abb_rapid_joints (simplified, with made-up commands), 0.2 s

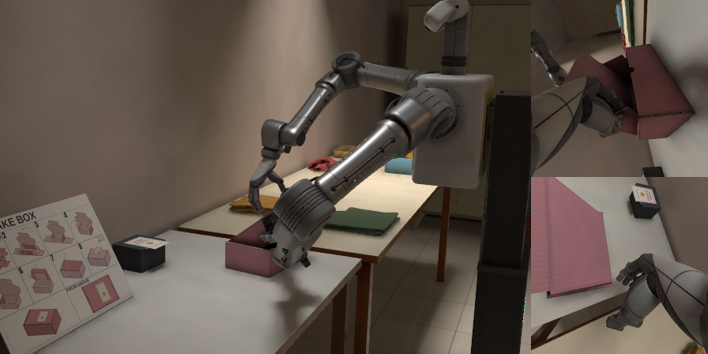R joints 94 46 -114 104 86 -43 37, 615 -144 939, -33 -30 -89, 68 58 -45, 74, tips 11 5 134, 25 95 136, 7 95 136, -11 96 131. L joints 34 56 -81 105 -81 -30 73, 545 101 896, 90 -13 -41, 2 97 -26, 0, tips 19 -49 130, 24 -61 134, 6 -63 135, -11 -64 133. Torso joints 800. Base. Camera -173 1750 1429, 39 -90 -19, -92 -40 2
T_ROB_R: MoveAbsJ [94.3,45.6,-114.2,103.5,85.6,-43.0,36.6], v10, fine, tool0;
T_ROB_R: g_MoveTo 73.9;
T_ROB_R: Set_thumb [11.1,5.1,134.1];
T_ROB_R: Set_index [24.9,95.3,135.7];
T_ROB_R: Set_middle [6.8,95.3,135.6];
T_ROB_R: Set_ring [-11.2,95.7,131.3];
T_ROB_L: MoveAbsJ [33.8,55.6,-81.1,105.3,-80.8,-29.5,73.2], v10, fine, tool0;
T_ROB_L: g_MoveTo 0.0;
T_ROB_L: Set_thumb [18.6,-48.9,130.1];
T_ROB_L: Set_index [23.8,-61.2,134.1];
T_ROB_L: Set_middle [6.1,-62.8,134.8];
T_ROB_L: Set_ring [-11.5,-63.6,133.1];
Set_torso [800.5];
Set_base [0.0,0.0,0.0];

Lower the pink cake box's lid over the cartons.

T_ROB_R: MoveAbsJ [92.0,37.8,-108.7,89.6,102.1,-49.9,27.1], v300, fine, tool0;
T_ROB_R: g_MoveTo 81.6;
T_ROB_R: Set_thumb [10.1,0.1,134.1];
T_ROB_R: Set_index [24.9,100.2,135.7];
T_ROB_R: Set_middle [6.8,100.3,135.6];
T_ROB_R: Set_ring [-11.2,100.7,131.3];
T_ROB_L: MoveAbsJ [33.8,55.5,-81.0,105.2,-80.8,-29.6,73.2], v10, fine, tool0;
T_ROB_L: Set_thumb [24.6,-80.6,109.3];
T_ROB_L: Set_index [20.8,-37.0,121.1];
T_ROB_L: Set_middle [5.9,-56.7,132.5];
T_ROB_L: Set_ring [-11.4,-60.5,132.1];
Set_base [-0.1,0.0,0.0];
